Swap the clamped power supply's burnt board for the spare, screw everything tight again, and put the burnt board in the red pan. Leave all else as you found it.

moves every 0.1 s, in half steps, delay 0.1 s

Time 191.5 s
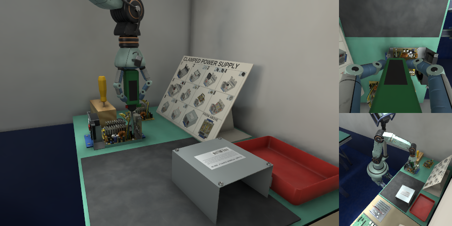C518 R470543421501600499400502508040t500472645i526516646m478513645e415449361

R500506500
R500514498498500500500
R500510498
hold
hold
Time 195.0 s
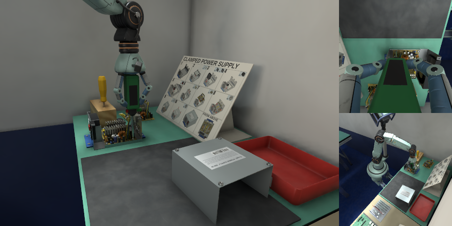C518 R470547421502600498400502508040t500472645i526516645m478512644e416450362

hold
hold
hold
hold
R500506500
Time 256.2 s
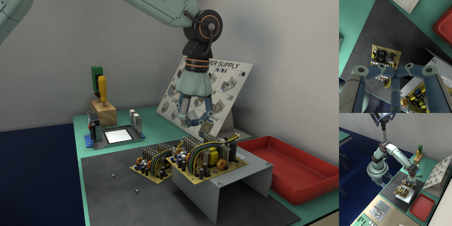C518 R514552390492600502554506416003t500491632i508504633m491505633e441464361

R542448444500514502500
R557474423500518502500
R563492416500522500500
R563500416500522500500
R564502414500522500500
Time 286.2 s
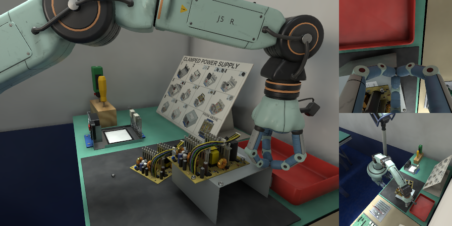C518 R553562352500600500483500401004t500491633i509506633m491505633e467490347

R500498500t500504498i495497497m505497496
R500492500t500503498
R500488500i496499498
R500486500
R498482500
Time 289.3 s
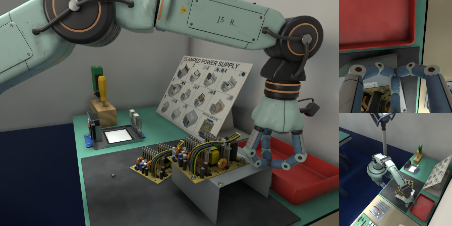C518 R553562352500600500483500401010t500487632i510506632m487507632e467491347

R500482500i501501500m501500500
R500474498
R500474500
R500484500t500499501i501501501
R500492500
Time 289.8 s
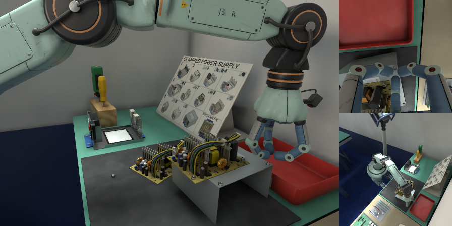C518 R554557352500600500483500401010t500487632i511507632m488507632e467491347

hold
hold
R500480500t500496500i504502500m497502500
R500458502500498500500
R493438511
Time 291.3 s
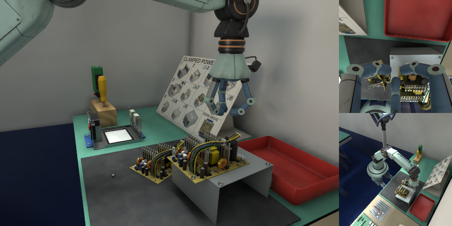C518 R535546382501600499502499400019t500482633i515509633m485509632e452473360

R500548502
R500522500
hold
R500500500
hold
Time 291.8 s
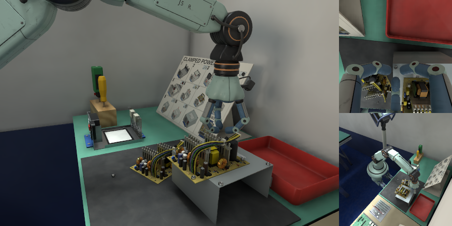C518 R534557384500600500503500400019t500482633i515509633m485509632e453474361

R500504498
R500516498
R498528500
R498526500
R500518500
hold
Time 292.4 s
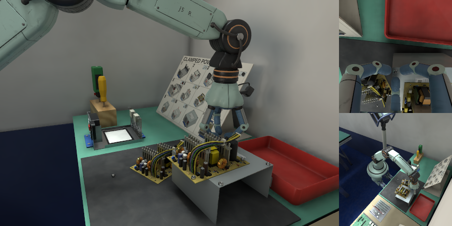C518 R534561384500600500503500400019t500482633i515509633m485509632e454475361

R500502500
Rm499500501
hold
Rt500505500i496498501m503498501
hold
Rt500505500m504498501
Rt500500499i496497500m504498500
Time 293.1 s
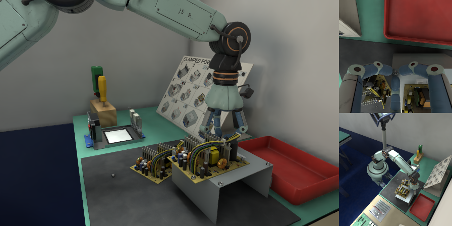C518 R534562384500600500503500400014t500485633i513508633m487508632e454475361

Rt500499499i496497500m504497500
Ri496497500m504497500
Ri496498500m504498500
Rt500502499i499500499m501500499
Rt500504498i496498497m504498497
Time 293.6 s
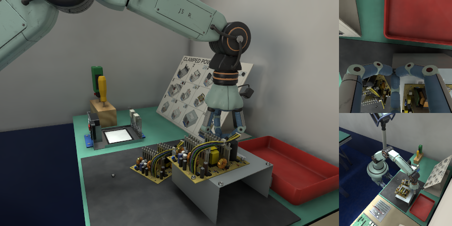C518 R534562383500600500503500400007t500485632i508504633m491505633e454475361

hold
hold
Ri497499498
hold
R501496502
R502488500
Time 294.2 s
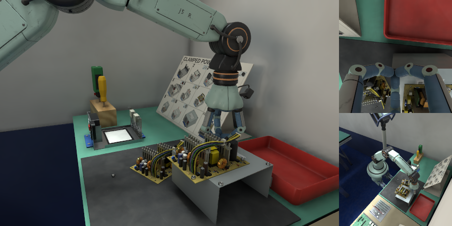C518 R534562383500600500503500400004t500488631i508504631m491504632e454475361

R500478500
R500466500t500501499i496498497m504498497
R500444500t500503499i495497497m505497497
R495424497498498500500
R477420486496496493500t500504498m506497496
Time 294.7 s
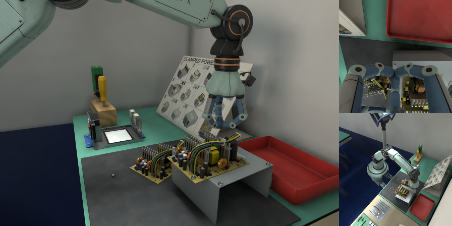C518 R534551383501600500503500400003t500488631i507504631m492504632e452474360

R455434475493494486500i494497496
R431458461491492479500t500505497i493497495m507497495
R417486453490490475500i493496494
R411498450488490472500t500506496i492496494m508496494
R408500447486490472500
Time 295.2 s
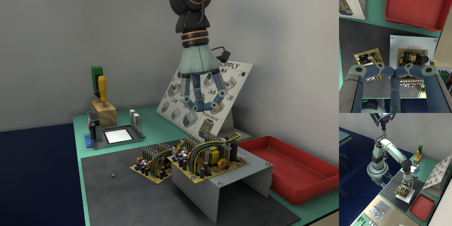C518 R518540374519598493509491401003t500488632i507504632m492504632e430455355

R411500450484490474500
R415504453486490474500
R426520458487492478500
R446536467489496485500
R478554480494498492500
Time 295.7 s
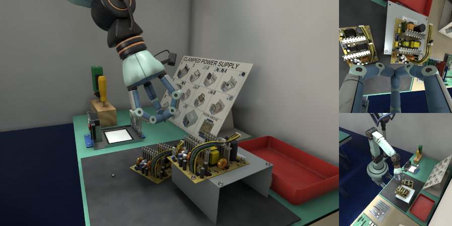C518 R497542360544588484514476404003t500488632i507504632m492504632e400443347

R502564490
R514558493
R516542494
R509522496
R504506499
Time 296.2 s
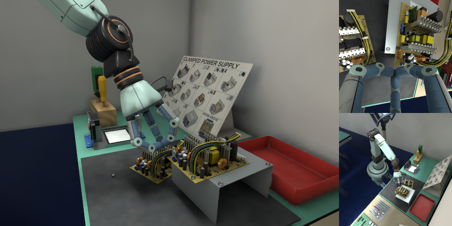C518 R498556358545587483514474404003t500488632i507504632m492504632e406444349

hold
hold
R510510494
R519520490
R516518494
R509512498i493495495m507495495
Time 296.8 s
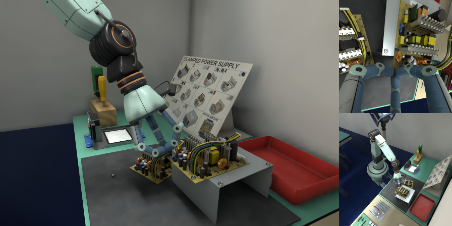C518 R500559357545587483514474404003t500488632i507504632m492504632e410445350

R502508499
R502506499
hold
hold
R502504500
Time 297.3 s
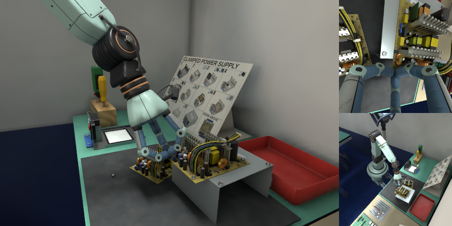C518 R501560356546587483514474404003t500488631i507504632m492504632e412446350

R501502502
R500502502
R498502500
hold
R500500498
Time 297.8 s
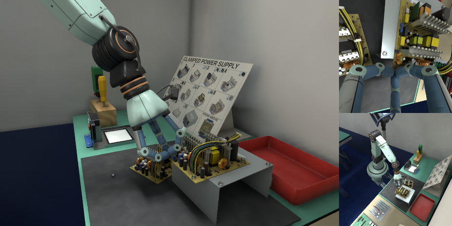C518 R501560357546587483514474404003t500488631i507504632m492504632e412446350

R501500496
R503500497
R504500499
hold
R501500502
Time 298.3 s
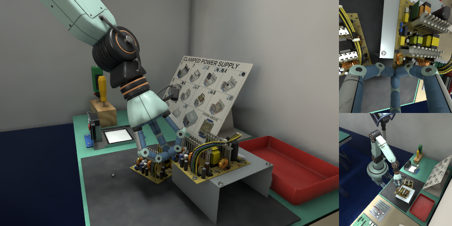C518 R501560356545587483514474404003t500488631i507504632m492504632e412446350

hold
R501500504
R499500504
R500502500
hold
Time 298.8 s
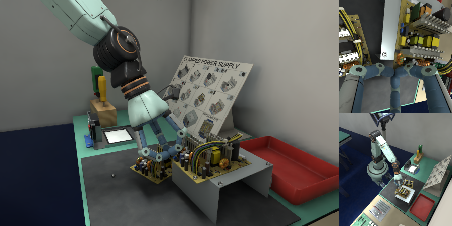C518 R502560357546587483514474404003t500488631i507504632m492504632e412446350

hold
Rt500504497i494496495m505496496
Rt500501499i498499499m502499499
Rt500499500i501501500m499501500
Rt500497500i503502500m497502500
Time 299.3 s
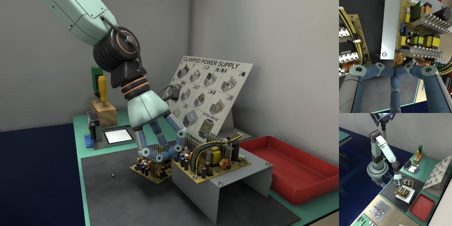C518 R502561357546587483514474404003t500488631i507504632m492504632e412446350

hold
Rt500500501i504502500m496502500
hold
R496492501t500501501i502501500
R491484502
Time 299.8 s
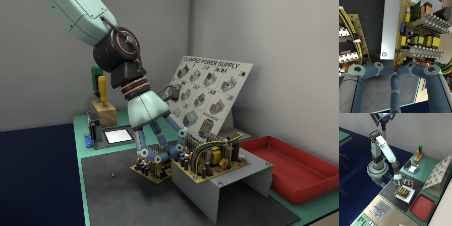C518 R502561357546587483514474404010t500487632i511506632m489506632e412446350

R486476505t500499500
R486472507
R491482504i500501500
R496494501
hold
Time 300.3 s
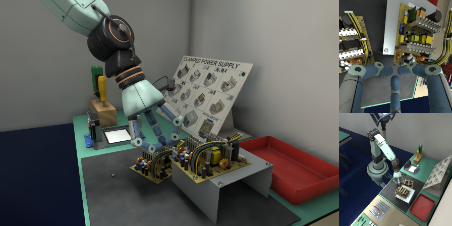C518 R499555358546587483514474404012t500486632i512506632m488506632e407444349

hold
R491480504t500499500i501500500m499501500
R482458506501500504500
R485444503507500522500
R493442504514500538500
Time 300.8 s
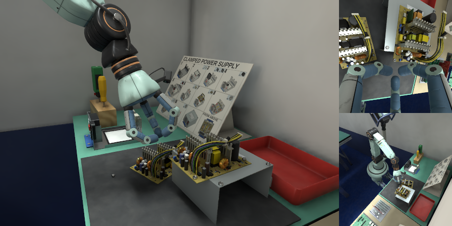C518 R496549358543589483515475404013t500485632i513507632m487507632e403443348

R503452532516500543500
R510466562513500540500
R514482588507498530500
R514496604503498521500
R513502608500500516500
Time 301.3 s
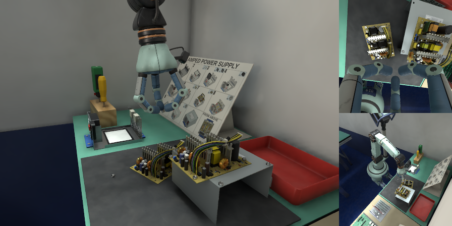C518 R497539373512599493521491403014t500485632i513507632m487507632e411446350

R513502608499500514500
R514504606499498512500
R514512604499498512500
R510540578497500512500
R506574543491500510500
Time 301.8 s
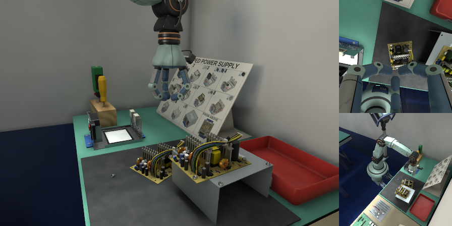C518 R500541402499600491523491403014t500485632i513507632m487507632e428455362

R504594519488500507500
R503604507486500505500
R499596498489500504500
R497586493493500503500
R496566491
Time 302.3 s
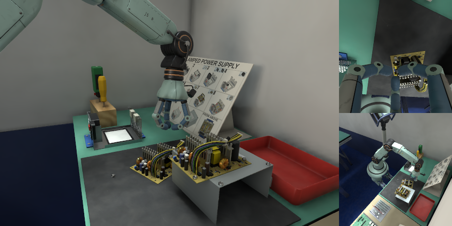C518 R500567406492598480523482404014t500485632i513507632m487507632e440467373

R496552491
R497532493
hold
hold
hold
R499514496498500500500
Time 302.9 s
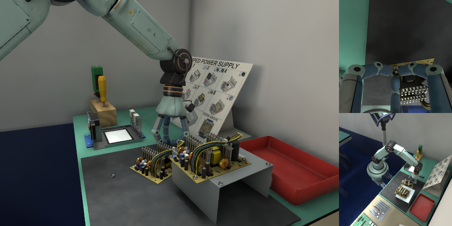C518 R499577404492598479523482404014t500485632i513507632m487507632e443471375

R498526491
R499522494
R499514496
R500508498
hold
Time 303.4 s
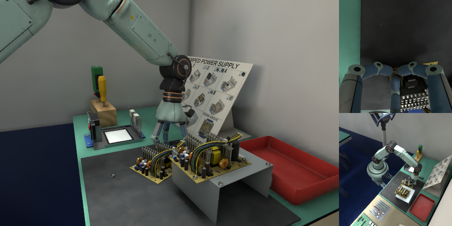C518 R499581403492597478523481405014t500485632i513507632m487507632e444472375

hold
Rt500505500i496498500m504498500
hold
Rt500505500i496498500
Rt500504500i496498500m504498500
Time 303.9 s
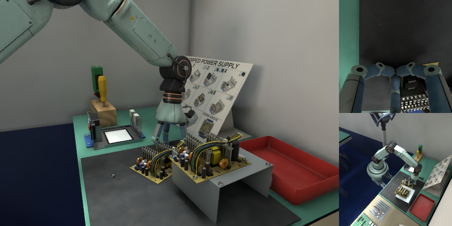C518 R499581402492597478523481405007t500489632i510506632m490506632e445472375

Rt500502500i496498500m500500501
Rt500499500i496498500
Rt500501499i499500500m501499499
Rt500504497i497498497m505497496
Ri497498497m506497496
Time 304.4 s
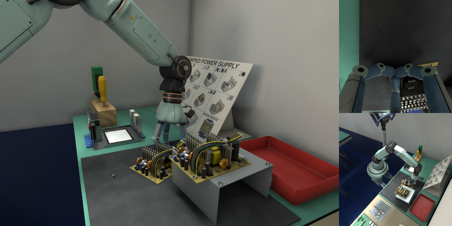C518 R499581402492597479523481405003t500490633i506504633m490506633e445472375

R500496500i496498497
R500486500t500505497i495497496m507496495
R500474502m508495495
R500462502t500506496i494496495m508495494
R500438500i493496495m509494494
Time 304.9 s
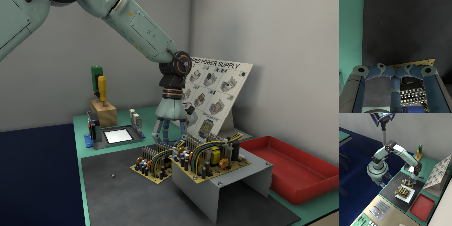C518 R499577403492597479523481405003t500490633i507504632m490506633e444471375

R500416500t500507496i492496494m510494493
R500402500
R502396499
R506396493500502502500
R515404487500504500500t500507495m510493492
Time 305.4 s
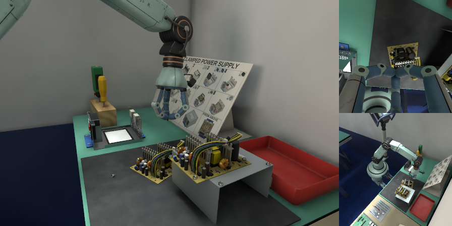C518 R499552402493597479523481405003t500491633i507504632m490506634e437463370

R541434467500510500500
R566464446500518502500
R581488437500522502500
R584498434500522500500
R582502431498522500500
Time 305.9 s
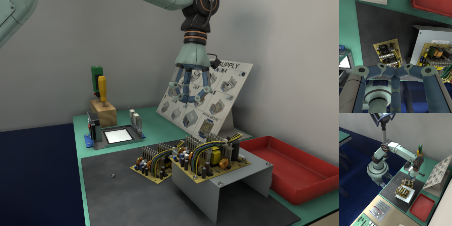C518 R515539390489598481509482402003t500491633i507504632m490506634e442466366

R579504435498522500500
R574512441498520500500
R562522449498516500500
R532546469499508498500
R508564485
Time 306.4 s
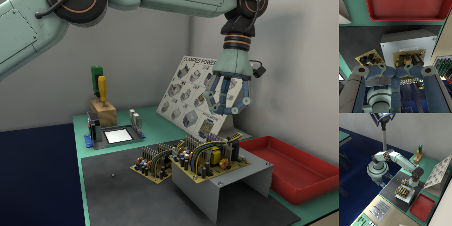C518 R534543374485597482492481402003t500491633i507504632m490506634e458482362

R496560493500500498500
R495546495
R497526495500500500500
hold
hold
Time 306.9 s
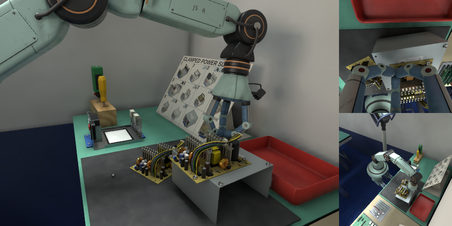C518 R533555373486597482491481402003t500491633i507504632m490506634e459482361

hold
R499512498
R495524495
R497522495t500507494i493496495m511493491
R499514498
R500510500
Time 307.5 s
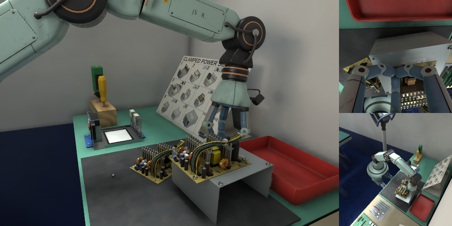C518 R532559372486597482491481402003t500491633i507504632m490506634e459482361

R500506500
hold
hold
R500502502
R500500502
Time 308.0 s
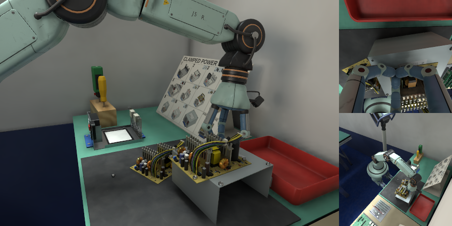C518 R532560372486597482491481402003t500491632i506505632m490506634e459482361

hold
R498500500
hold
R499500498
R501500496
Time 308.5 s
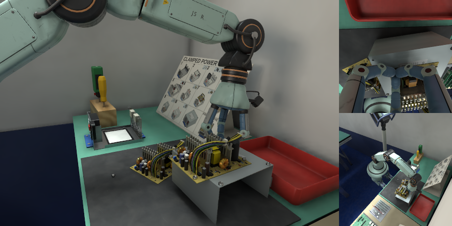C518 R532560372486597482491481402003t500491632i507504632m490506634e459482361

hold
R502500500
R504500501
R503500503
Rt500507496i493496495m511492490
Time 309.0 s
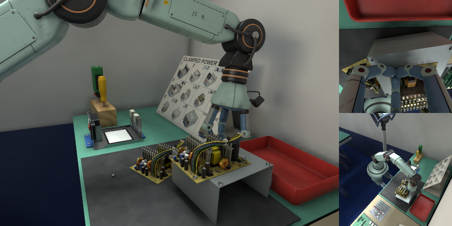C518 R533560371486597482491481402003t500491632i507504632m490506634e459482361

R499500504
R498500501
R498502500
hold
hold
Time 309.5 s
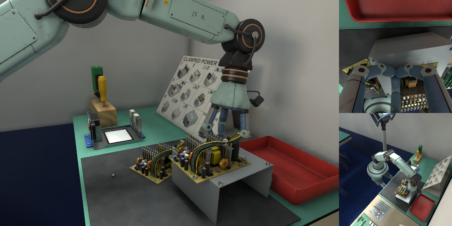C518 R532560372486597482491481402003t500491633i507504632m490506634e459482361

R500502502
R500500502
R500500502
R498500501
R496500499
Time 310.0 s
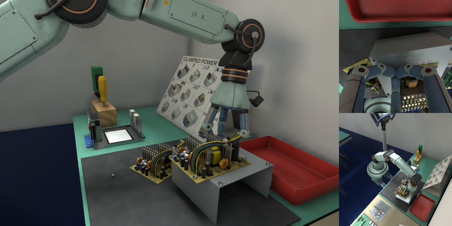C518 R532560372486597482491481402003t500491633i507504632m490506634e459482361

R497500497
R499500496
hold
R501500496
hold
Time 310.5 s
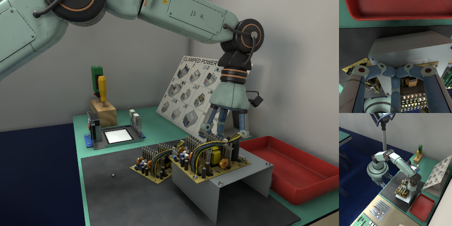C518 R532560372486597482491481402003t500491633i507504632m490506634e459481361

R503500497
hold
R504500499i493497496m511492489
R504500501
R504502501
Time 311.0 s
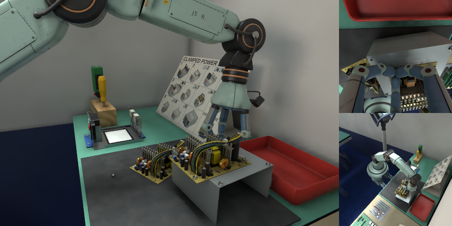C518 R533560371486597482491481402003t500491633i506504632m490506634e459482361

R503500503
Rt500506495i494498496m511493490
R501502504t500505496m510494492
R499502504i495498496m508495493
R497502503i494498496
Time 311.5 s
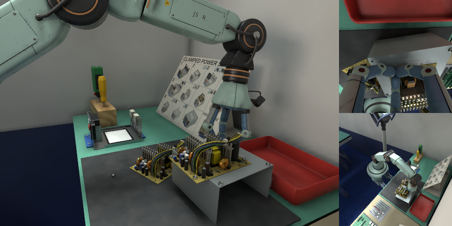C518 R533560372486597482491481402003t500491633i507505633m491505632e460483361

R497502503t500506496i493497495m509494493
Rt500506495i492496494
R498502500i491496494m510494493
hold
Ri492496494
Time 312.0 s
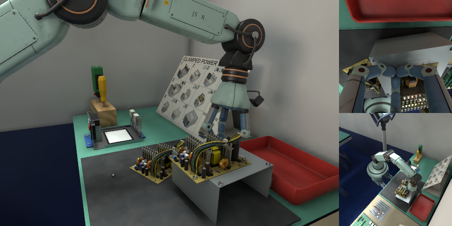C518 R533560372486597482491481402003t500491633i507505633m491506632e459482361

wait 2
Rt500503498i495498497m505497497
Rt500501500i499500500m501500500
Rt500498500i502501500m498501500
Rt500495500i504502500m496502500
hold
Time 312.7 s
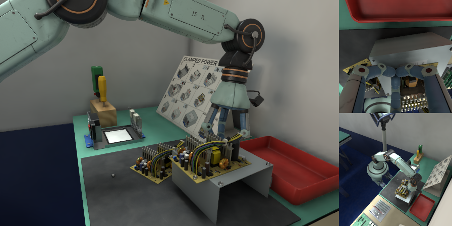C518 R532560372486597482491481402003t500491633i508505633m491506632e459482361

Ri504502500m499501500
hold
Ri501500500
R500496500m500500501
R501488502
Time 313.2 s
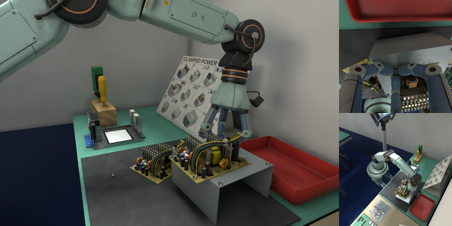C518 R532560372486597482491481402012t500486633i512507633m489507632e459482361

R503478503
R505470505
R503474505
R501486502
hold
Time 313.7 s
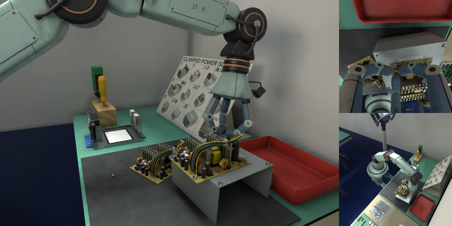C518 R533554373486597482491481402012t500486633i512507633m488507633e459482361

hold
hold
R503478505t500496500i503502500m497501500
R504454507
R498436508
R485434505502496499500
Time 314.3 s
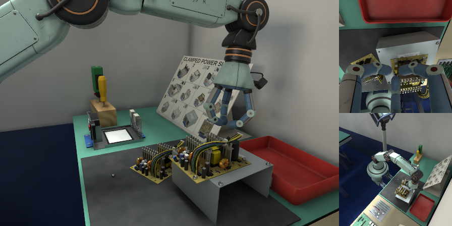C518 R534547374486597482491481402017t500483633i514508633m486508633e459483361

R453454499504490499500
R421482494507486497500
R403496491509482496500
R396498490511482496500
R392498489511482498500
